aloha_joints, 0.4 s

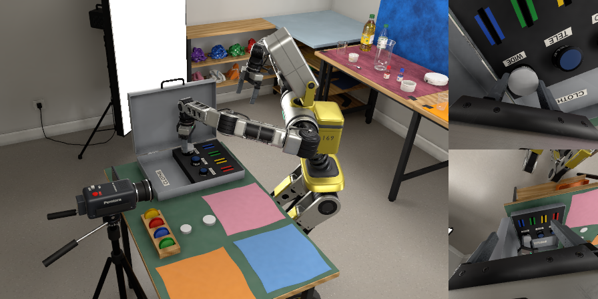R joints 150 61 -102 135 -51 88 -135, 266 -176 283, 22 13 -97, -49 87 0, 110. L joints 98 -9 -109 48 -70 81 -138, 521 -62 75, 0 0 -100, 21 98 0, 57. Torso joints 314. Base. Camera 350 1597 1130, 0 -84 -54, -100 -2 3
[1.715, -0.158, -1.907, 0.837, -1.222, 1.407, -2.408, 0.51, 2.624, 1.064, -1.788, 2.357, -0.894, 1.532, -2.361, 1.00, 0.314, 0.000, 0.000, 0.000]

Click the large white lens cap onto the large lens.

[1.728, -0.157, -1.898, 0.838, -1.216, 1.425, -2.412, 0.42, 2.626, 1.063, -1.787, 2.356, -0.893, 1.533, -2.361, 1.00, 0.314, 0.000, 0.000, 0.000]
